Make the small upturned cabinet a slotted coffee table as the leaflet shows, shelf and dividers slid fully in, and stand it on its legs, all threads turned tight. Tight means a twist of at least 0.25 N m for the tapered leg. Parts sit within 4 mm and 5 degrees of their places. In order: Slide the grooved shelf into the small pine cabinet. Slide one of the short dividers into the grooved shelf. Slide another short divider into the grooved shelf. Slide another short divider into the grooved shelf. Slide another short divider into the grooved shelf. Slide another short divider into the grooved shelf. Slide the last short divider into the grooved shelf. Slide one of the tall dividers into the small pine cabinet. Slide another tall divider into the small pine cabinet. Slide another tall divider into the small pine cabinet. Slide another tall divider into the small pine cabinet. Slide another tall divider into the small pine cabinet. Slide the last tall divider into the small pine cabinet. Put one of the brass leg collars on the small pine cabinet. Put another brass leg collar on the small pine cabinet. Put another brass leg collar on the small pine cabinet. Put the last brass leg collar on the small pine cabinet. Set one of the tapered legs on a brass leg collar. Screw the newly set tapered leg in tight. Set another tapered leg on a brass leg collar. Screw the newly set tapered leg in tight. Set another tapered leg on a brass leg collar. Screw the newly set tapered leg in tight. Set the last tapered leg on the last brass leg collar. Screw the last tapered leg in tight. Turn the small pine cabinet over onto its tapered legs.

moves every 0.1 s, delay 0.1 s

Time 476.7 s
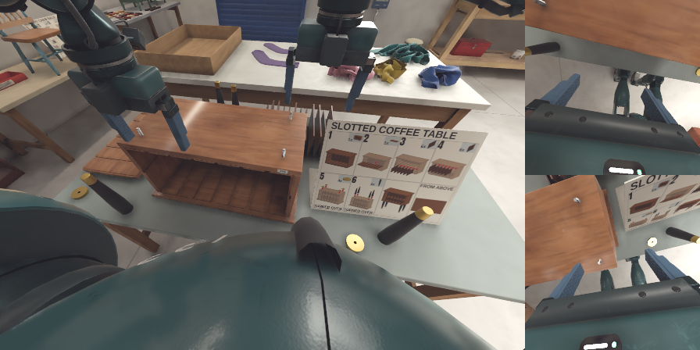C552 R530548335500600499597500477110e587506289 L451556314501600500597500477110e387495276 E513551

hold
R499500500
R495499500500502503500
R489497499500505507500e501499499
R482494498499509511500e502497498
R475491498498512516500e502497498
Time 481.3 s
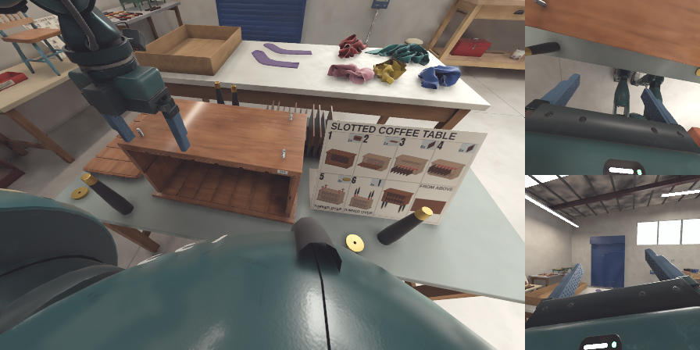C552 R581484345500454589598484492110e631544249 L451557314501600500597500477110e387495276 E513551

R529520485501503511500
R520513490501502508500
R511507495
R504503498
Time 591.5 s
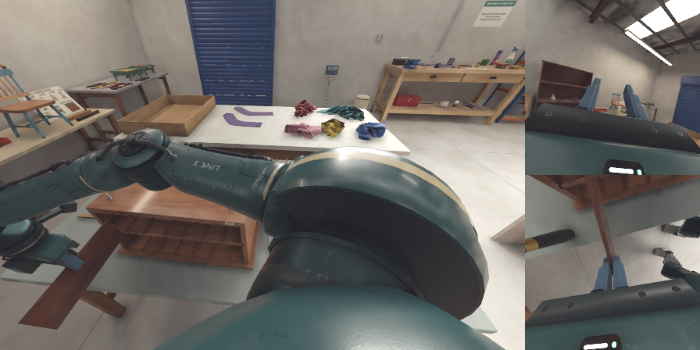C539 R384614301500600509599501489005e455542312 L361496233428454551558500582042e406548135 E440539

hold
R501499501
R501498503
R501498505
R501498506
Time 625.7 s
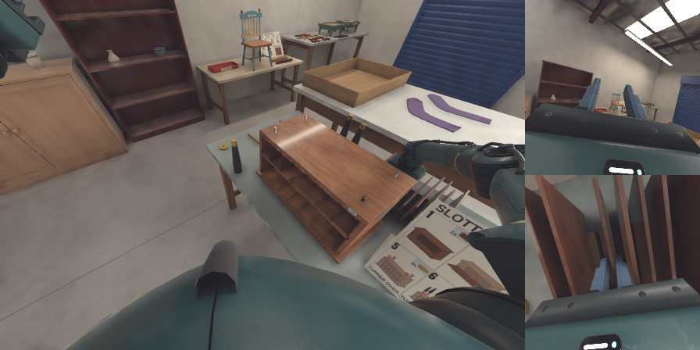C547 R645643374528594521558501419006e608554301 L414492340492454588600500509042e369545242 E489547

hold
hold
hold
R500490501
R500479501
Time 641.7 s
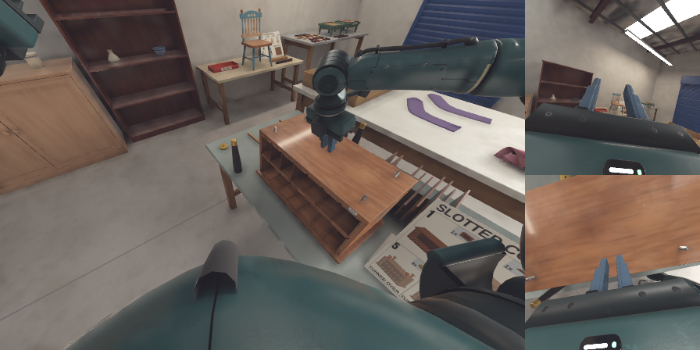C547 R549581351526595517556500417015e600517306 L414492340492454588600500509042e369544242 E489547

B472486515
B460480521
B454476524
B453475524
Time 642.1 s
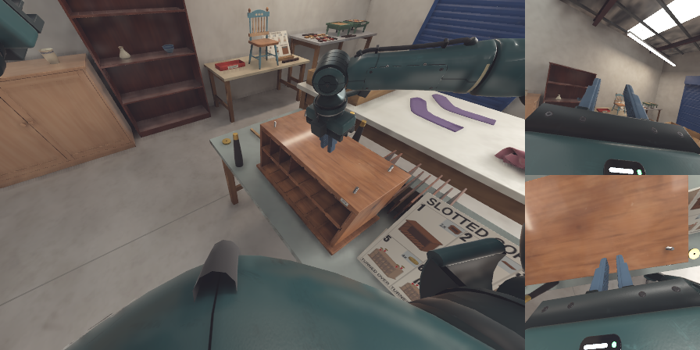C547 R549581351526595517556500417015e600517307 L414492340492454588600500509042e369544242 E489547

B459478522
B469484517
B483492509
hold
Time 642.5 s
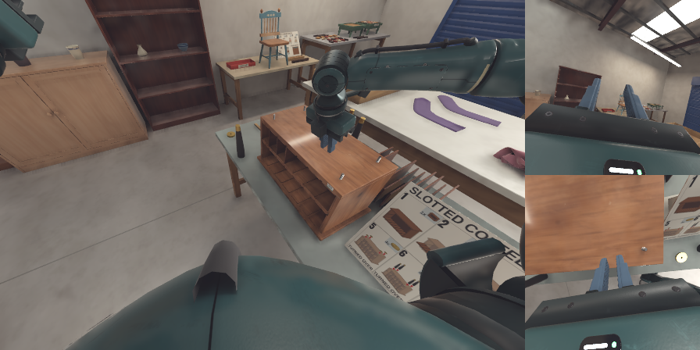C547 R548581352525595518556500417015e599517307 L414492340492454588600500509042e369544243 E489547

hold
hold
hold
hold
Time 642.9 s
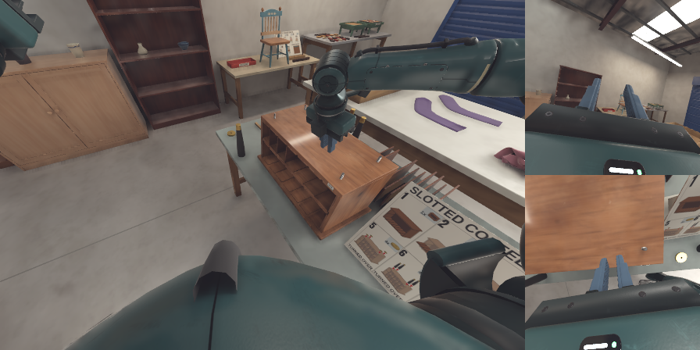C547 R549581351525595517556500417015e600517307 L414492340492454588600500509042e369544242 E489547

hold
hold
R512501502
R526502505500501500500
R539504508
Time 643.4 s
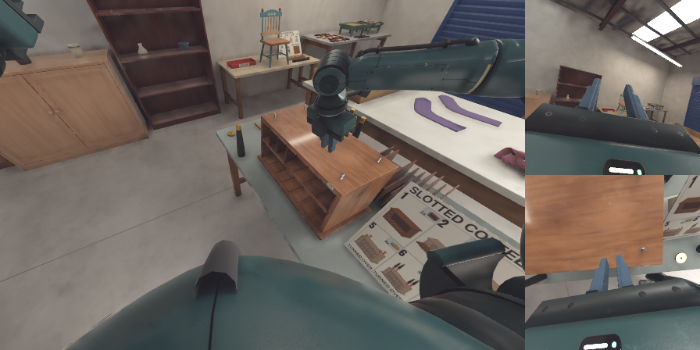C547 R552581352526595517556500417015e603518304 L414492340492454588600500509042e369544242 E489547

R548505510500501500500
R553506511501501499500e525507478
R554506511501502499500
R554505511
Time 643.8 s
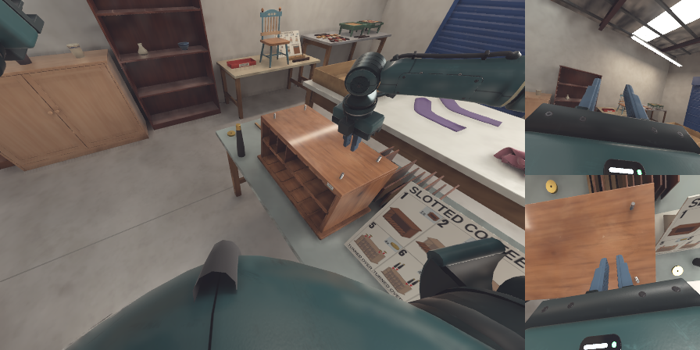C547 R573583356526595518555500416015e614522295 L414492340492454588600500509042e369544242 E489547

R554505511500501499500
R554505512500502499500
R554505512
R553506511501501500500e510504486
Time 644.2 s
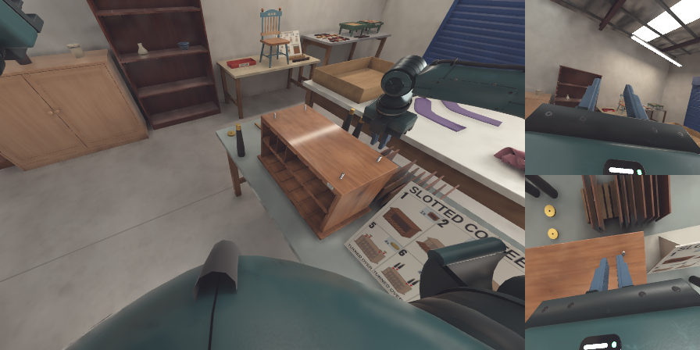C547 R597585362527595517552500415015e621527288 L414492340492454588600500509042e369544242 E489547

R553508511501501499500e507504490
R551512511501501499500e504505495
R550519511501502499500
R546526510
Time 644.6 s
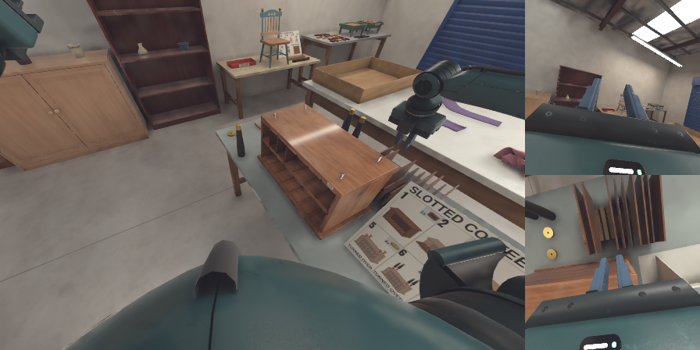C547 R620590366528594517551501414015e623529285 L414492340492454588600500509042e369544242 E489547

R541533509
R535540508500501500500
R530545507
R526546506
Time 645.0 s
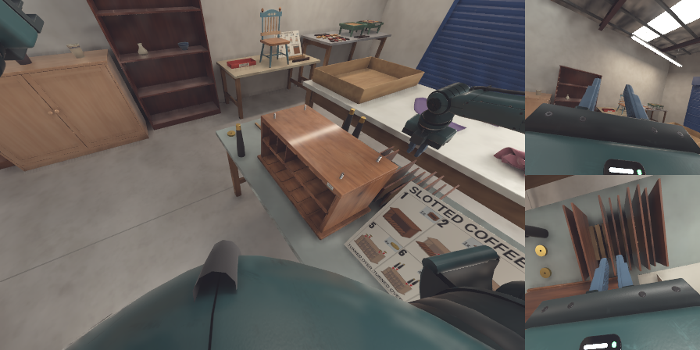C547 R638605370529594517549500413015e621534289 L414492340492454588600500509042e369544242 E489547

R523543506501500500500
R517534505
R510523504
R504512502
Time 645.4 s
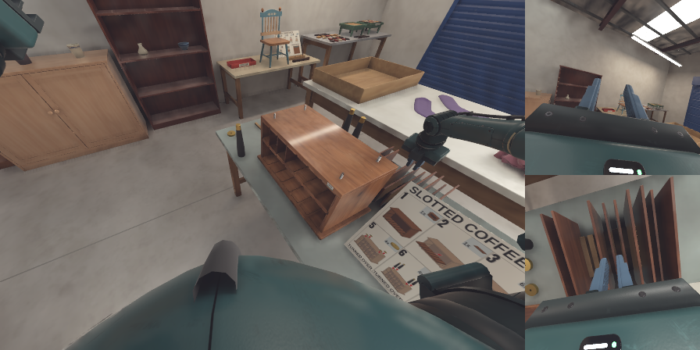C547 R647622371529594517549500413015e616542295 L414492340492454588600500509042e369544242 E489547

hold
R499501501
hold
hold
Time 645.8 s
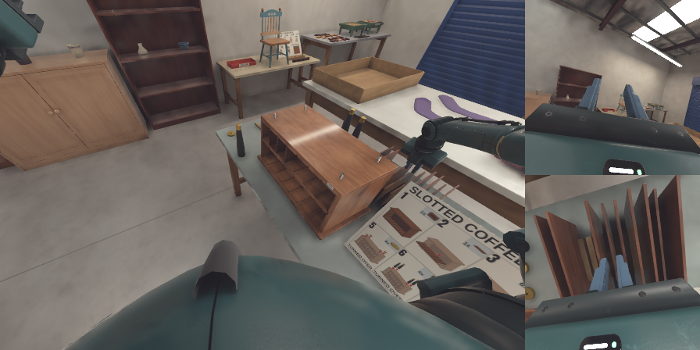C547 R648624372529594517549501413015e616542295 L414492340492454588600500509042e369544242 E489547

R500500500
R500501500
R500506500501501500500
R500512501
R500519500e493507507
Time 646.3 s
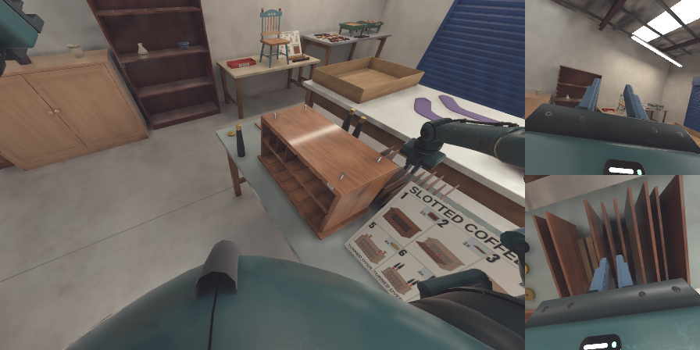C547 R648626372530594518548502412015e615544296 L414492340492454588600500509042e369544242 E489547

R499523500
R500524500
R500523500
R500520500
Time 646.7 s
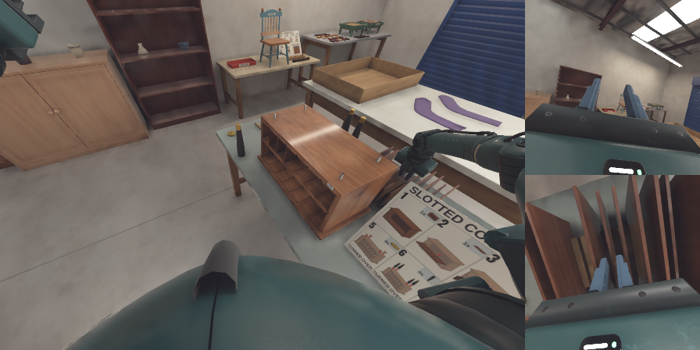C547 R648636372530594518548502412015e611550299 L414492340492454588600500509042e369544242 E489547

R500516500
R500512500
R499510500
hold
